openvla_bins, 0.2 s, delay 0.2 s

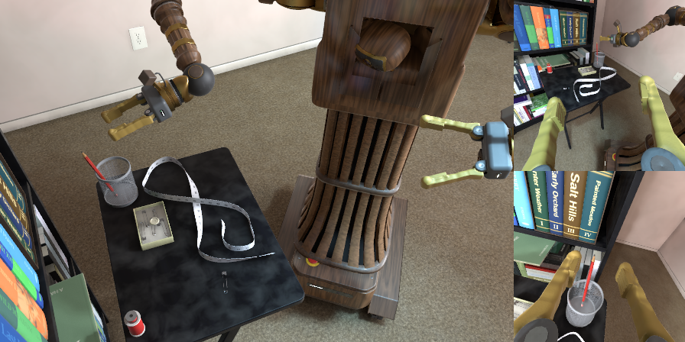R -311 -101 910, -87 49 -11, -44 -65 62, 50. L 295 -34 727, -95 0 32, 12 -93 35, 100. Camera 1020, 1 -69 -72

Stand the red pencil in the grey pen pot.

128 127 128 128 128 128 128 128 128 128 128 128 128 255
